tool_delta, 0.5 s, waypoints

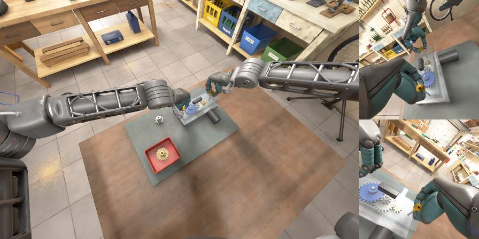R 161 487 391, -1 100 0, -51 0 86, 16, tips 15 31 124, 24 61 125, 7 63 125, -10 43 56. L 11 486 297, 1 100 0, -60 0 -80, 16, tips 15 -31 124, 23 -62 125, 6 -63 124, -10 -43 56. Base. Head -8 64. Camera 597, 0 90 44, 100 0 0

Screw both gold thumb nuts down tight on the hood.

R498501500500499583486t501514496i499494498m499493497r500499501 L498500499500500582486t498485495i499506498m501504498r500500500 B500500500
